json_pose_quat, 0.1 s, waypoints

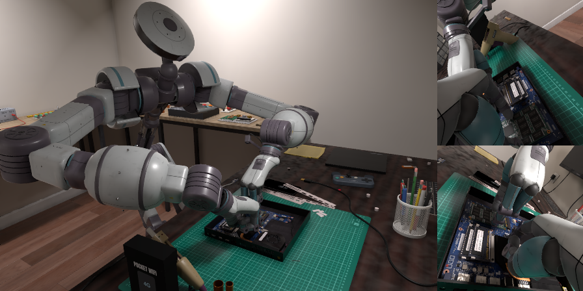R 740 -125 759, 1 12 -99, 4 99 12, 0, tips 44 96 117, 40 136 149, 8 50 80. L 666 -18 782, 0 -1 -100, -34 94 -1, 22, tips 22 -28 153, 24 -86 155, 9 -56 79. Base. Camera 1281 -628 1273, -75 59 -31, 62 78 -3
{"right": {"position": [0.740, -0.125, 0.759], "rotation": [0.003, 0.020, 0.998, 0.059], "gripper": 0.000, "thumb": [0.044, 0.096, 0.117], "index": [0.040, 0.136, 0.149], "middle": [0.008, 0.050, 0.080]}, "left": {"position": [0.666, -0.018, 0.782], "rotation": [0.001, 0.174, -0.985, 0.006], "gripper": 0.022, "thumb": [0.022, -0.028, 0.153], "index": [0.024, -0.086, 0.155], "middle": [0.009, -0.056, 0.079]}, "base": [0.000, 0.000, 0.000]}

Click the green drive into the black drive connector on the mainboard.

{"right": {"position": [0.740, -0.128, 0.745], "rotation": [0.006, 0.024, 0.999, 0.030], "thumb": [0.045, 0.096, 0.117], "index": [0.037, 0.121, 0.154]}, "left": {"position": [0.668, -0.018, 0.780], "rotation": [0.002, 0.174, -0.985, 0.006], "gripper": 0.007, "thumb": [0.024, -0.057, 0.145], "index": [0.027, -0.058, 0.146], "middle": [0.009, -0.055, 0.080]}, "base": [0.000, -0.001, 0.000]}
